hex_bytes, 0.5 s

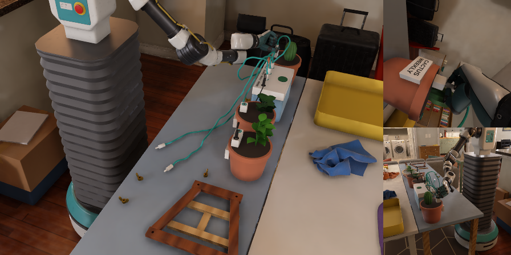R 422 879 1652, 92 34 -18, 22 -6 97, 0, tips 15 39 103, 18 56 111, 6 45 62, -10 42 59, -22 40 53. Base. Camera 1844, 1 63 77, 100 -2 0

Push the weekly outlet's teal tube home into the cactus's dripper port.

7A08257AE81E7FB773DFC7FE7928217ED8988238027EC88380280983F7FE8038387FF803803
